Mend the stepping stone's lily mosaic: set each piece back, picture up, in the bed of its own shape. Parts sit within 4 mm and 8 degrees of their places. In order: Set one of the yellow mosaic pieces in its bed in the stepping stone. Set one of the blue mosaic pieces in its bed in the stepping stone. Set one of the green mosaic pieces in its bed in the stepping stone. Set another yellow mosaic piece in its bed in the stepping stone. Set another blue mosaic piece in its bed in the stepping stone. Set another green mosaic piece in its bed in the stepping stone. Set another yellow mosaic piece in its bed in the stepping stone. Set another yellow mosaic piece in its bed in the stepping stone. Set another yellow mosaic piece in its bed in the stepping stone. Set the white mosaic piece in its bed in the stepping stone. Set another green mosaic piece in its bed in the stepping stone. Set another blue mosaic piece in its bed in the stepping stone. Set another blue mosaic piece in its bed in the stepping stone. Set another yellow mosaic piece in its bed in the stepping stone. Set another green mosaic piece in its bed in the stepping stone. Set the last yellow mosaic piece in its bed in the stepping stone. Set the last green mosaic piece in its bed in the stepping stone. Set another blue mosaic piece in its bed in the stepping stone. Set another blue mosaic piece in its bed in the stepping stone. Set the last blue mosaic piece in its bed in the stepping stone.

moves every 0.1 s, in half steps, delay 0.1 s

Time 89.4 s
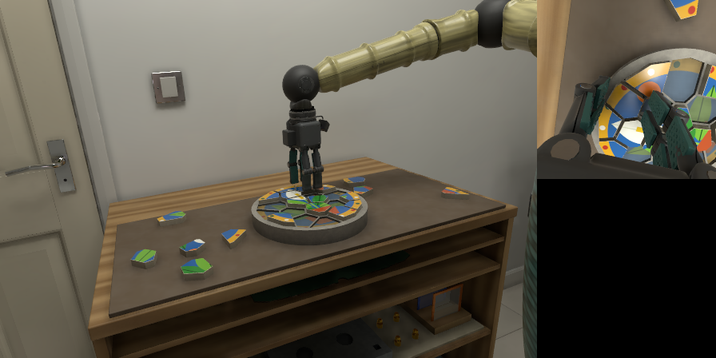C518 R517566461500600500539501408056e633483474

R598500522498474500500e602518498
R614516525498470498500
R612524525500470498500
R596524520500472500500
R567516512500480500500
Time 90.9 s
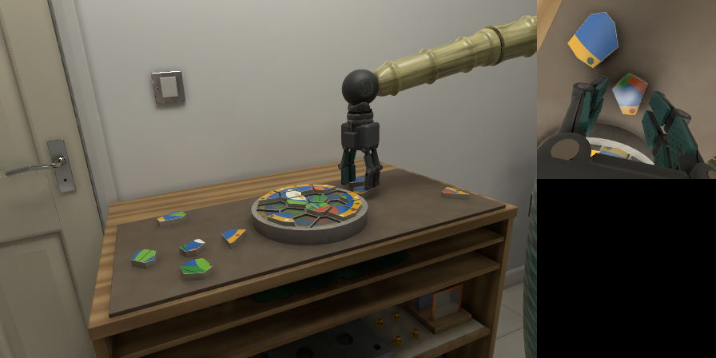C518 R552572469500600500567500426059e669489470

R500516500
R500510498
R500506498
hold
hold
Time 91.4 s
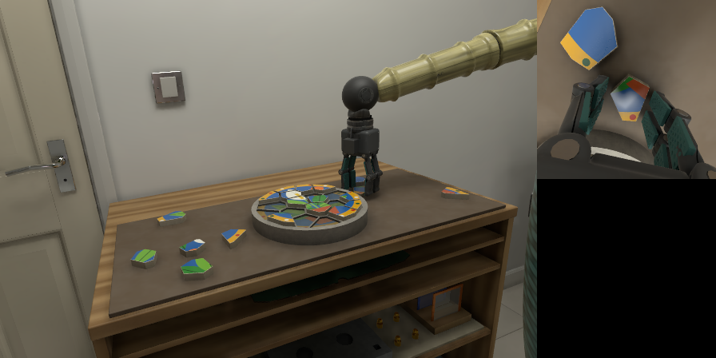C518 R552575469500600500567500426059e669490470

R500498500500500500482
hold
hold
hold
R498500498500500500493
hold
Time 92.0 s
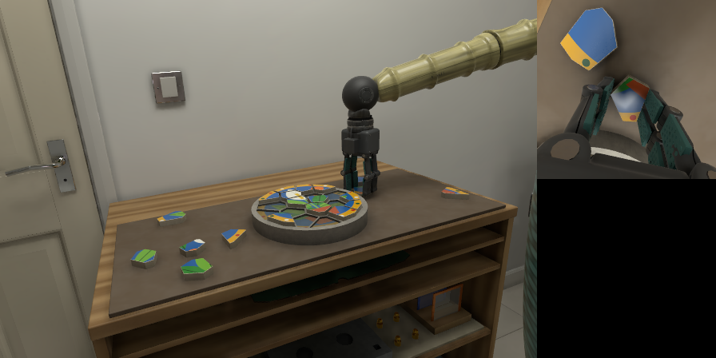C518 R552575469500600500567500426045e669490470

R498498498
R498484496e502502500
R491468491
R478450472500496500500
R460440451500490500500
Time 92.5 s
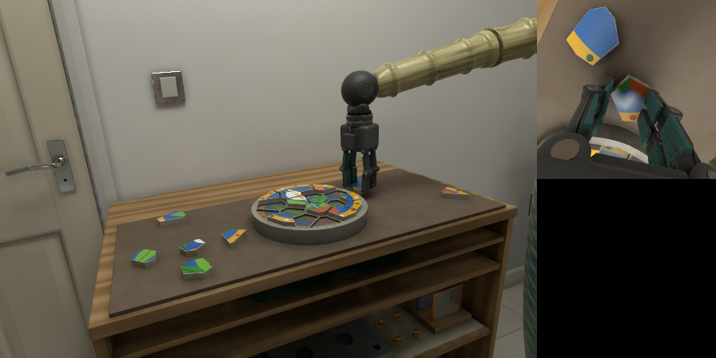C518 R551570467500600500567500426045e669489470

R446452432500488498500
R437470421500486498500
R433486415500484500500e419486511
R431496415500484500500
R433500415500486500500
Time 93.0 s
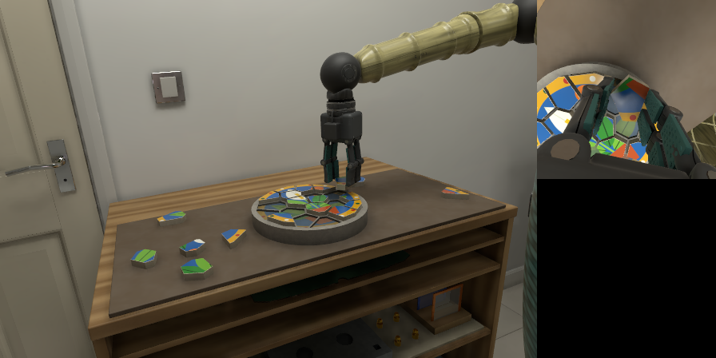C518 R535561448501600500576500435045e653482472

R431498415500486502500
R433498413498486502500e408494500
R433500415498484500500e401498496
R439504423498486500500e409498493
R444506432500488502500e419498491
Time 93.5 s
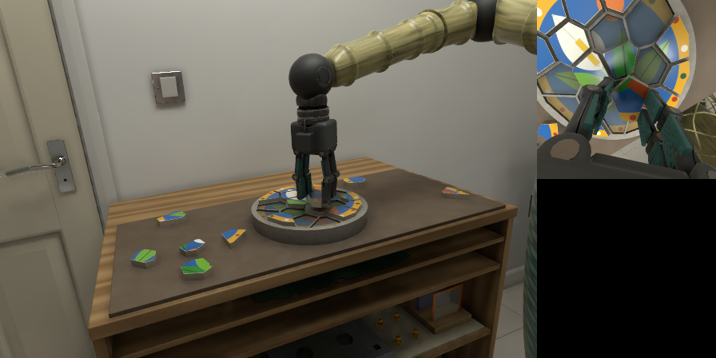C518 R517561425501600500584500446045e626479473

R462508453500492502500
R480508472
R493506489498498500500
hold
hold
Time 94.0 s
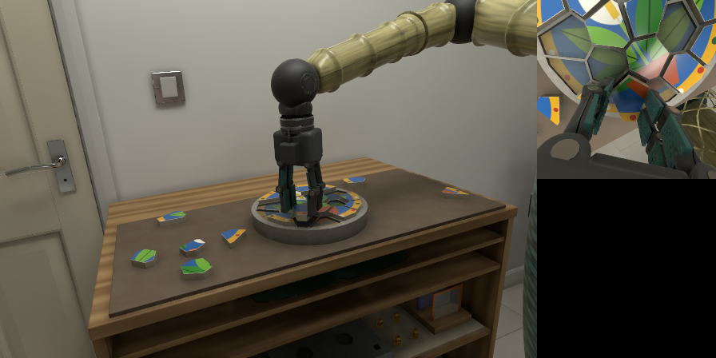C518 R510563416500600500587500451045e612479471

hold
R500504500
R500512502
R498514502
R498512500
R500508500
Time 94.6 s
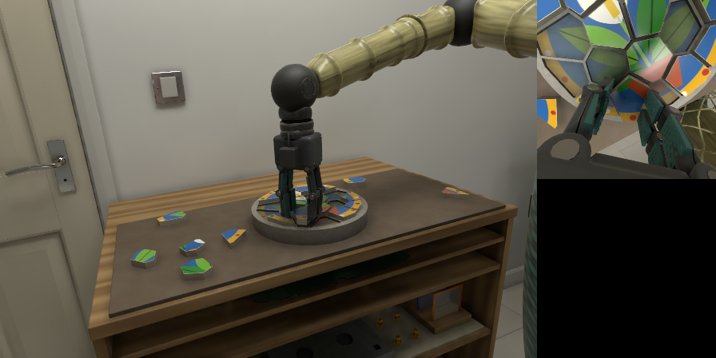C518 R509566416500600500587500451045e612480471

R500506500502500500510
R500502500500500500506
hold
hold
R500498500
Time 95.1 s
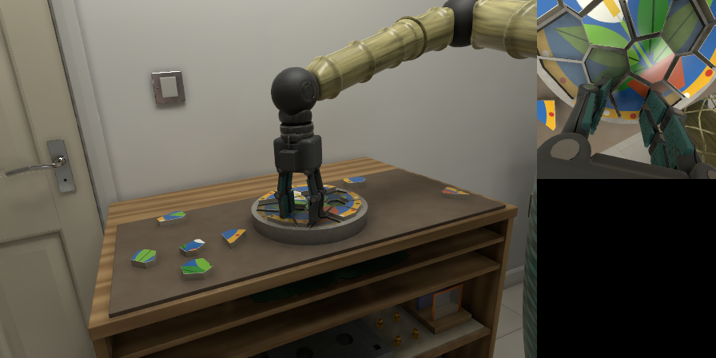C518 R509567417500600500587500451051e612481471

R496490500
R488484499
R468484499502496500500
R444490499500494500504
R420496499500494500500
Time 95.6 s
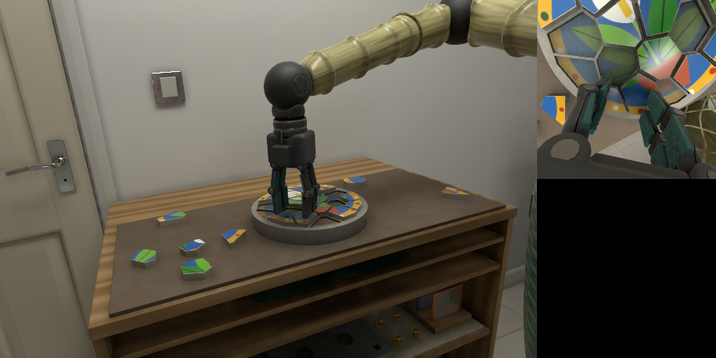C518 R503564417500600500588500453051e606479470

R406500500500494500500e420510481
R400500498500492502500e418516479
R404504498500492502500e422516476
R418516499502494502500e428518476
R438528499502496502500
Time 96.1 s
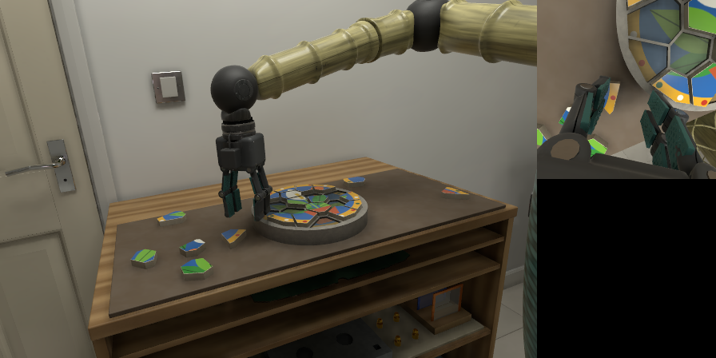C518 R480564417501600500591499458055e589482465

R462530501
R484526501500498502500
hold
hold
hold
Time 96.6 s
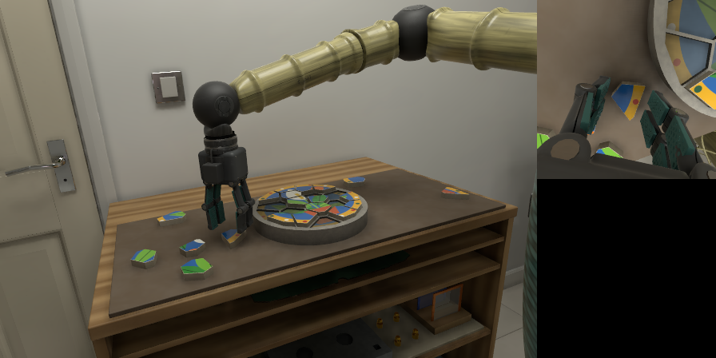C518 R473570417500600500592500460055e580486463

hold
R500510500
R500520500
R500524498
R500518498
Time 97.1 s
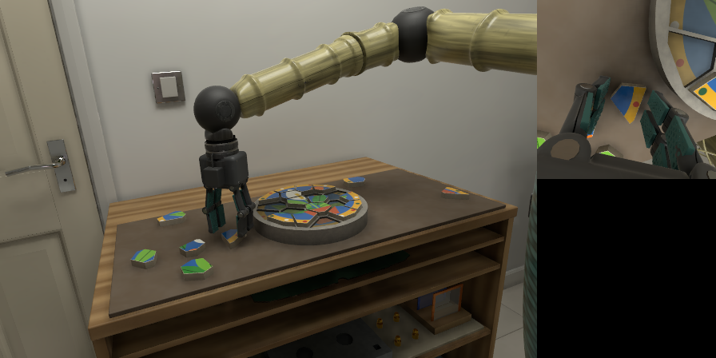C518 R473573417500600500592500460055e580487463

R500512500
R500506500500500500483
hold
hold
hold
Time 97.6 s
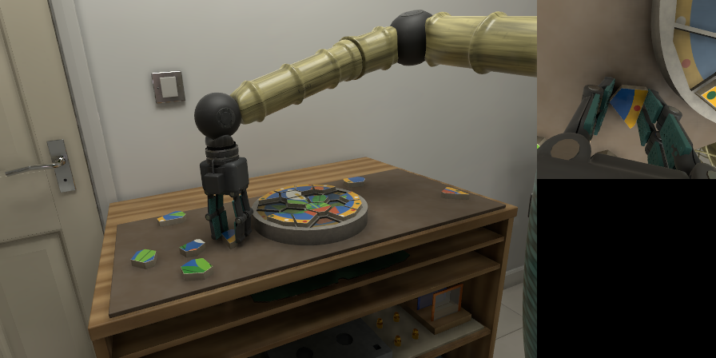C518 R473575417500600500592500460043e580489463

R502496500
R502490500500502500492
R502480502500510500500
R506470503500526500500
R513464507500544498500
R519460510500562498500
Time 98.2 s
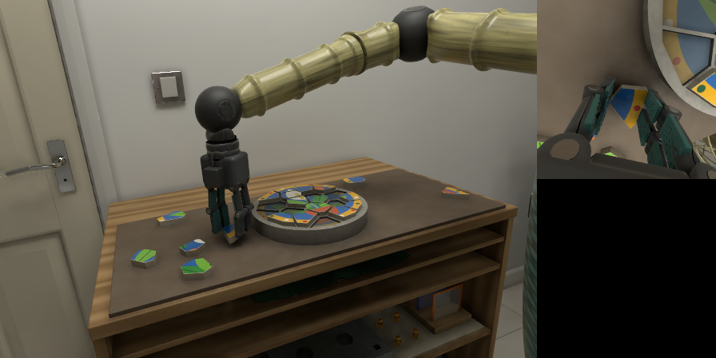C518 R474571417500600500587500452043e581486463

R523460512500574500500
R525466512500580500500e531470505
R525476514500580500500
R523488512500580500500
R523494512500582500500
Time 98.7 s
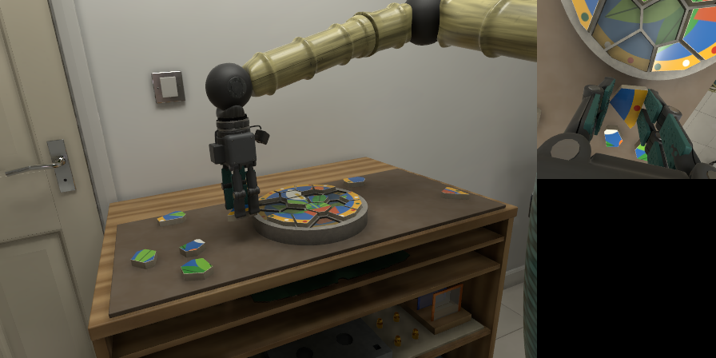C518 R480562421500600500531500405043e589476464

R525498512500582498500
R523500514500580498500
R523500514500580500500e522484502
R525500512502582500500e524486504
R525500512500580500500e522480500
